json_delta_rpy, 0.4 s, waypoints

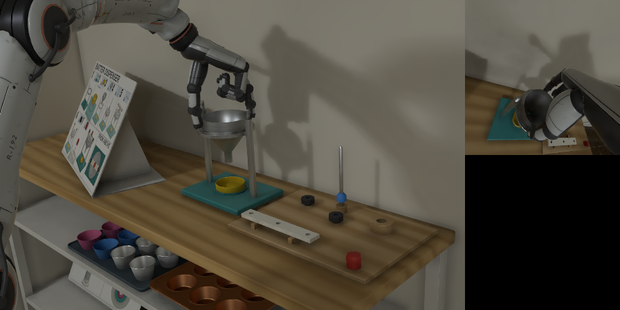R 604 510 197, 1 0 -100, 100 1 1, 73, tips 21 4 177, 21 132 178, 9 64 89, -14 61 79, -31 59 72. Camera 171 -675 539, 33 88 -33, 92 -37 -8

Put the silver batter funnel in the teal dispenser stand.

{"arm": {"position": {"x": -0.4, "y": -0.9, "z": 23.0}, "rotation": {"roll": -0.1, "pitch": 0.2, "yaw": -0.4}, "grip": 0.58, "thumb": {"thumb_x": 0.0, "thumb_y": -5.1, "thumb_z": 0.0}, "index": {"index_x": 0.0, "index_y": 3.2, "index_z": -0.1}, "middle": {"middle_x": 0.0, "middle_y": -1.3, "middle_z": 0.5}, "ring": {"ring_x": -0.4, "ring_y": -0.3, "ring_z": 0.1}, "little": {"little_x": 0.7, "little_y": -0.3, "little_z": 0.5}}}
